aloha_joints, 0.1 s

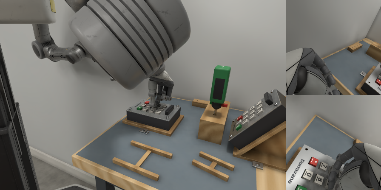R joints 22 60 -68 131 17 -61 54, 420 -207 940, -14 -8 -99, 86 48 -16, 0, tips 19 44 121, 24 57 123, 6 47 78, -11 44 69. L joints -4 36 -61 131 -17 -50 102, 362 22 980, 4 -72 -69, -99 -13 9, 3, tips 17 -36 122, 18 -65 124, 7 -47 81, -11 -44 71. Torso joints 921. Base. Camera 123 -764 1230, 37 85 -36, 92 -40 1
[-0.076, 0.634, -1.072, 2.280, -0.292, -0.879, 1.782, 0.03, 0.017, -0.036, 0.122, 0.018, -0.065, 0.124, 0.007, -0.047, 0.081, -0.011, -0.044, 0.071, 0.376, 1.053, -1.195, 2.292, 0.299, -1.069, 0.939, 0.00, 0.019, 0.044, 0.121, 0.024, 0.057, 0.123, 0.006, 0.047, 0.078, -0.011, 0.044, 0.069, 0.921, 0.000, 0.000, 0.000]

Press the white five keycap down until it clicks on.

[-0.074, 0.633, -1.071, 2.278, -0.289, -0.878, 1.782, 0.03, 0.017, -0.036, 0.122, 0.019, -0.065, 0.123, 0.007, -0.047, 0.081, -0.010, -0.044, 0.072, 0.365, 1.039, -1.198, 2.264, 0.284, -1.052, 0.933, 0.00, 0.018, 0.041, 0.123, 0.020, 0.061, 0.124, 0.007, 0.047, 0.080, -0.011, 0.044, 0.072, 0.921, 0.000, 0.000, 0.000]
